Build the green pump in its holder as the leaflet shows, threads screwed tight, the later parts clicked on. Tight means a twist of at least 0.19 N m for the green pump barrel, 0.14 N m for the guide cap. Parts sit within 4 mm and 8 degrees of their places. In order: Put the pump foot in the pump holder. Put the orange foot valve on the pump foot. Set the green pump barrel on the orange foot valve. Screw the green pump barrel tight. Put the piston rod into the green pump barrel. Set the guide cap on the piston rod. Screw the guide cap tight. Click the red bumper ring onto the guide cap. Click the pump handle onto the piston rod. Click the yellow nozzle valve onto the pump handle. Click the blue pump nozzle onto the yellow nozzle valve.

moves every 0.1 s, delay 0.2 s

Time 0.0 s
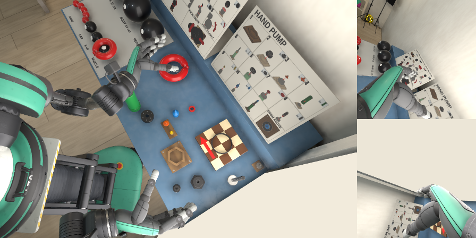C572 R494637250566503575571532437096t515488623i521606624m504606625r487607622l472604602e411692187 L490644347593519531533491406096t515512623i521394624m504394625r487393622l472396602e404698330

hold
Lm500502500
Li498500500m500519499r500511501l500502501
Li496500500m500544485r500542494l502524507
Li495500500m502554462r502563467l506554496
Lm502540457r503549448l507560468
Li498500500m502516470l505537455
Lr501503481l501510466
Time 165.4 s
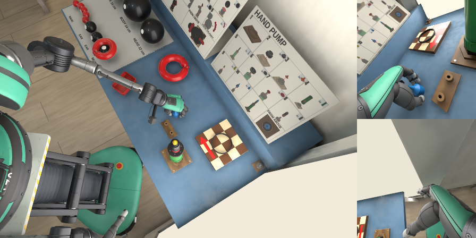C572 R456704222558565549513552415096t515488623i521606624m504606625r487607622l472604602e341675217 L495749337501600500400501501031t515478624i524431625m506432625r490460566l478461559e396668362

Lt499501500i500504500m500501500
Li500504500
Li500504500
L500498500i500504500
L500488499i500505500
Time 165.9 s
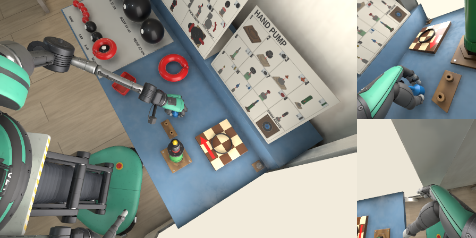C572 R456705222558565549513552415096t515488623i521606624m504606625r487607622l472604602e341675217 L495749337501600500400501501025t515477624i524437625m506435626r490460566l478461559e396668361

L500476498t500498500i500500499m500501500e499489512
L500462495501501500500t501491499i499502499m500504499r500500499e499485516
L500453493t502486498i499503499m500506498r500500497l501500497
L500448489t502485496i499506498m500507497
L501446487501501500500t501484496i499508498m499508497r500500497
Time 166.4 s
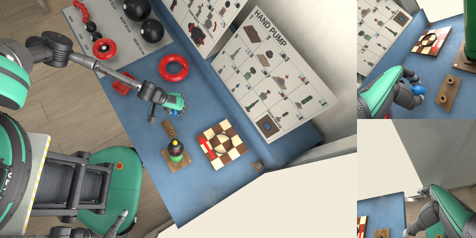C572 R456704222558565549513552415096t515488623i521606624m504606625r487607622l472604602e341675217 L495740336501600501400501502023t515476624i524439625m506436626r490460566l478461559e396665365

L500446484t501483495i499509497m499509496r500500497l501499497
L501447482t501481495i498510497m499510496
L501448480500501501500r500500497l500500498
L501448478r500500497l500500498
L500449475500502501500m500509496l500500498
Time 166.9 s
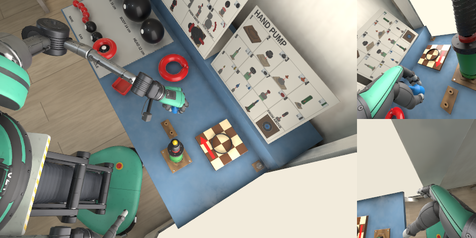C572 R456705222558565549513552415096t515488623i521606624m504606625r487607622l472604602e341675217 L495711328501600502400501503020t515474624i524440625m506437625r491460561l479460554e398657372

L500451473
L501453470500502500500r499499498l500499499
L501455468499502500500
L501457465
L501459462499502501500t500481494r500498499l500499499
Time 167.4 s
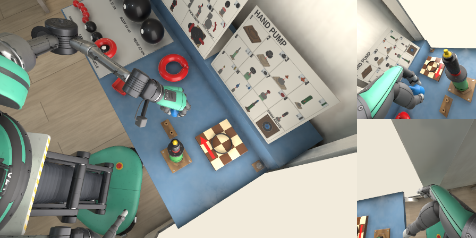C572 R456704222558565549513552415096t515488623i521606624m504606625r487607622l472604602e341675217 L495688316501600503400501506020t515474624i523440625m506437625r490460558l479460552e406657370

L501463459
L501470458499502500500
L500483463499502500500
L500496471499502500500
L500504484
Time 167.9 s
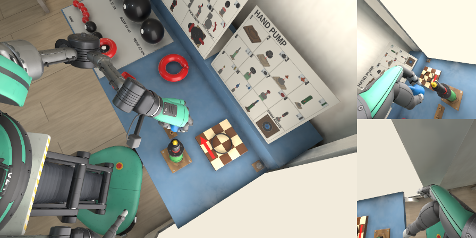C572 R457705222558565549512552415096t515488623i521606624m504606625r487607622l472604602e341675217 L496668294501600501400501509020t514474624i523440625m506437625r490458556l478459551e427660355

L500505494
L500504499
L500502500
L500501500
hold
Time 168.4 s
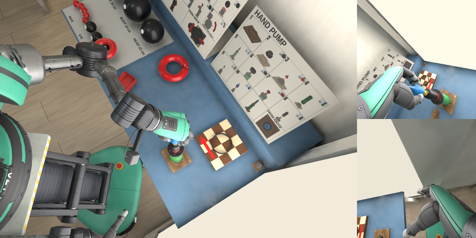C572 R456704222558565549513552415096t515488623i521606624m504606625r487607622l472604602e341675217 L496669289501600500401501510020t514474624i523440625m506437625r490458556l478459551e429662352

hold
L499502499
L498504499499500499500
L499507498
L499509499499500499500
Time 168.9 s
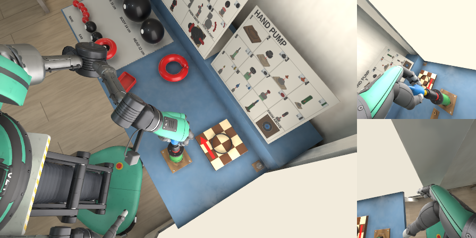C572 R456704222558565549513552415096t515488623i521606624m504606625r487607622l472604602e341675217 L496670288501600500401501510020t514474624i523440625m506437625r490458556l478459551e428662352

L499511499
L500510500
L500508500
L500506500
L500504500
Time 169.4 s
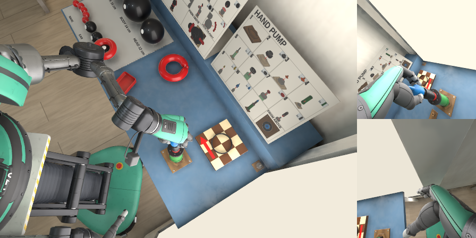C572 R456705222558565549513552415096t515488623i521606624m504606625r487607622l472604602e341675217 L495675288502600499401502510020t514474624i523440625m506437625r490458556l478459551e425663353

L500503500
hold
hold
hold
L500504500t502473491i498513495m500513495r500499500
L500506500t502471490i498514494m500514494
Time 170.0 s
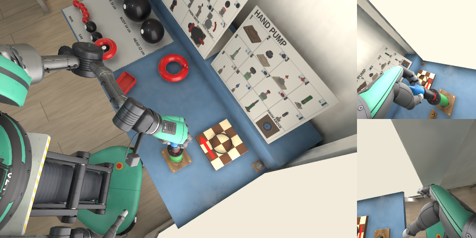C572 R456705222558565549513552415096t515488623i521606624m504606625r487607622l472604602e341675217 L495676288502600499401502510020t514474624i523440625m506437625r490458556l478459551e424664353

L500508500t503470489i498516494m499515494
L500509500t503469489
L500511501
L499512501
hold
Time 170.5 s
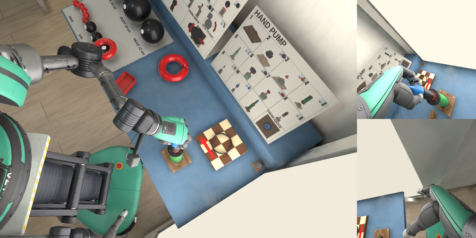C572 R456704222558565549513552415096t515488623i521606624m504606625r487607622l472604602e341675217 L495678288503600499401503510018t514473624i524442625m506437625r490457556l478459551e424664354

hold
L500508500500500501500
Le498499503
hold
hold
L500504501500499501500t503477493i497510496m500512495
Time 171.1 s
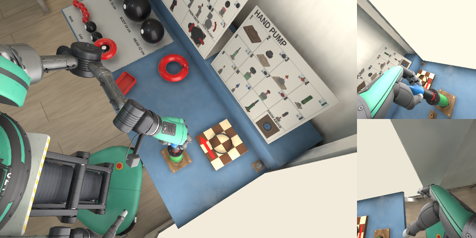C572 R456704222558565549513552416096t515488623i521606624m504606625r487607622l472604602e341675217 L495678288503600499401503510018t514473624i524442625m505437625r490457556l478459551e423664354

L500501501500498501500t501492499i499504499m500504499
L500501500t500501500i500499500m500499500
L500501500
Lt500501500i500498500m500498500
Lt500501500i500498500m500498500
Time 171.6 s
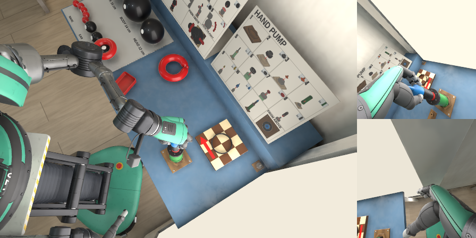C572 R456705222558565549513552415096t515488623i521606624m504606625r487607622l472604602e341675217 L495678288502600499400503508021t513475624i524441625m506436625r490457556l478459551e424664354

Lt501505500i500493500m500494500r500501501l500501501
Lt501509500i500485500m500489500r500502504l501502503
Lt501508500i500485500m500490500r500501503l500502505
Lt501504500m501493500r500501506
Lr500501505l500500502
L500494500t501502500i499497500m500498500r500501505l501500502
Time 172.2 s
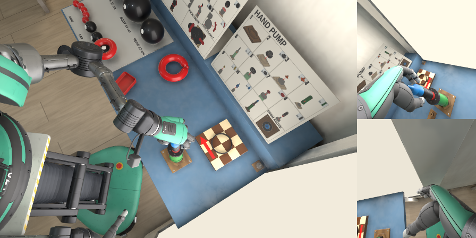C572 R456704222558565549513552415096t515488623i521606624m504606625r487607622l472604602e341675217 L495678288502600499400502508045t514484624i524425625m506424625r490459560l478461555e424664354

L500480500t500507500i499492500m500493500r500500502
L500466500t500512500i500487500m500488500r500500502l500500502
L500458500t500516500i500484500m500484500l500500502
L499460506t500517500i500483500m500483500
L498471521500499500500t500515499i500487500m500484500
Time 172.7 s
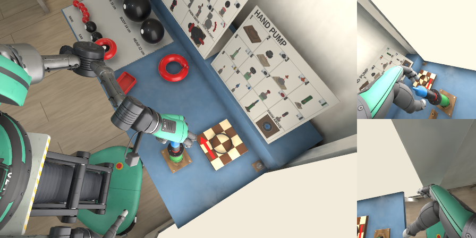C572 R456704222558565549513552415096t515488623i521606624m504606625r487607622l472604602e341675217 L495671288502600499400502508060t515491624i524415625m506415625r490460565l479461557e427662353

L498484538t500510499l500500501
L497494549499499501500i500496499
L497499554
L496501554
L496501550
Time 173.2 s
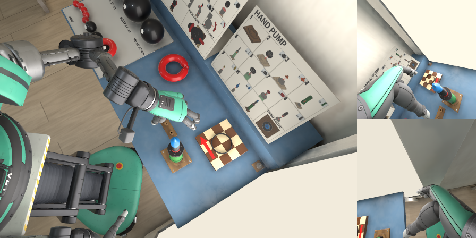C572 R457705222558565549513552416096t515488623i521606624m504606625r487607622l472604602e341675217 L494659301502600498400502507096t515512623i524396625m506394626r490460566l479461560e425658360

L497501541
L498501530501501500500
L499500515
hold
hold
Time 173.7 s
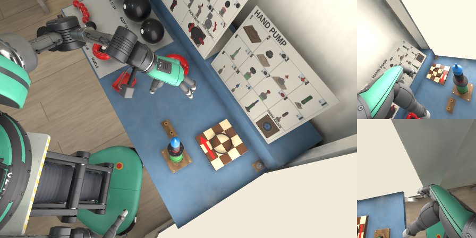C572 R456704222558565549513552416096t515488623i521606624m504606625r487607622l472604602e341675217 L493659324502600498400502508096t515512623i524394624m506394626r490460566l478461560e409654372

hold
L500500500
hold
hold
hold
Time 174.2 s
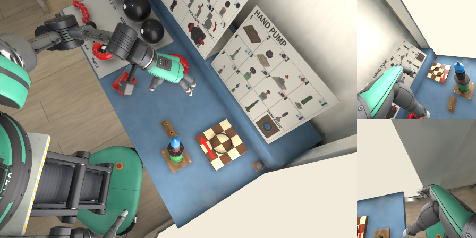C572 R456705222558565549513552415096t515488623i521606624m504606625r487607622l472604602e341675217 L493659325502600499400502508096t515512623i524394624m506394626r490460566l478461560e409654372

hold
hold
hold
hold
hold
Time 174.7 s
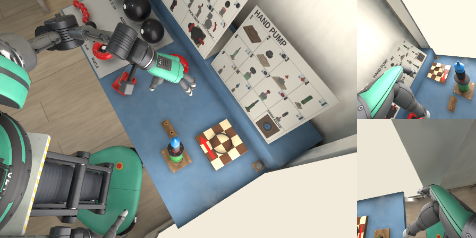C572 R456705222558565549513552415096t515488623i521606624m504606625r487607622l472604602e341675217 L493659325502600499400502508096t515512623i524394624m506394626r490460566l478461560e409654372

done
